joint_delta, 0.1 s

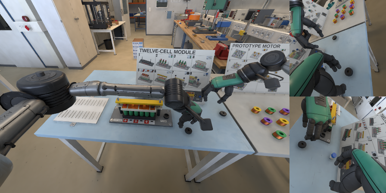R joints 88 65 -79 89 114 -69 -53, 528 -271 111, 0 -2 -100, 32 95 -2, 41, tips 15 19 124, 24 75 126, 6 75 125, -10 40 66, -21 39 60. L joints 91 18 -91 107 61 -60 39, 411 -136 74, 1 2 -100, -55 83 1, 41, tips 15 -19 124, 24 -75 125, 6 -75 125, -10 -40 66, -21 -39 60. Torso joints 243. Base. Head 6 35. Camera 143 9 452, 74 8 -67, 10 -99 -1

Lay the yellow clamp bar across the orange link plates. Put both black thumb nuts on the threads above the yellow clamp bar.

R488478505391541419334501t500500500i500500500m500500500r500500500l500500499 L482468486461492532472501t500500500i500500500m500500500r500500499l500500500 B500500500 E500499
